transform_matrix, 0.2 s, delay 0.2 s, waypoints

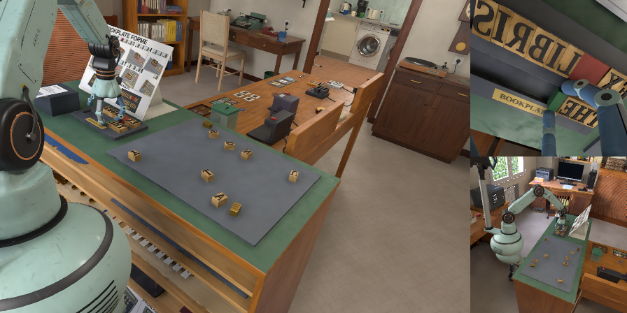R 311 -451 892, 0 2 -100, -100 6 0, 98, tips 0 -111 126, 25 14 147, -26 16 148. Base. Camera -586 164 1412, 43 -74 -51, -81 -57 14
matrix: -0.057 -0.998 -0.003 0.311 -0.998 0.057 0.024 -0.451 -0.024 0.005 -1.000 0.892; gripper: 0.098; thumb: 0.000 -0.111 0.126; index: 0.025 0.014 0.147; middle: -0.026 0.016 0.148
base: 0.000 0.000 0.000

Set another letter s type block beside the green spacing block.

matrix: -0.057 -0.998 -0.004 0.311 -0.998 0.057 0.013 -0.451 -0.013 0.004 -1.000 0.894; gripper: 0.103; index: 0.030 0.016 0.147; middle: -0.028 0.016 0.148
base: -0.001 0.000 0.000
